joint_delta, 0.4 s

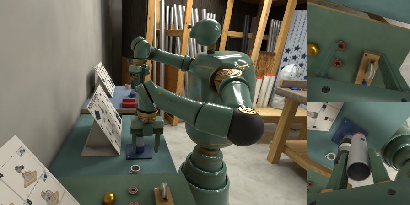R joints 111 11 -83 95 -120 122 82, 433 9 326, -1 -1 -100, -61 -79 1, 31. L joints 73 75 -64 122 123 -116 0, 401 355 198, 0 2 -100, -100 -9 0, 68. Torso joints 288. Base. Camera 433 919 575, -8 -94 -33, -100 6 7

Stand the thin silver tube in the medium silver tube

R544361520359505530588490 L501499500500501499501500 B500500500
